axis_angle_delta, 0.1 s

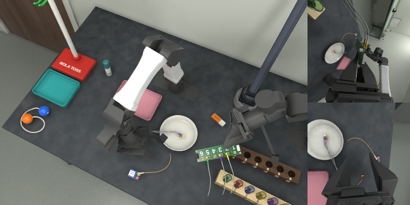R 390 -251 106, 6 42 -91, 97 21 16, 56. L 301 -29 208, 59 -63 -50, 38 -33 86, 4. Camera 625 -123 1048, -39 -20 -90, -44 90 -1

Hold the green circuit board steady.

right position: 0.6 -4.2 -1.8; rotation: -0.79 -0.08 -0.61 8.3
left position: 0.7 -0.1 0.6; rotation: -0.83 0.50 0.26 8.2; gripper: 0.0
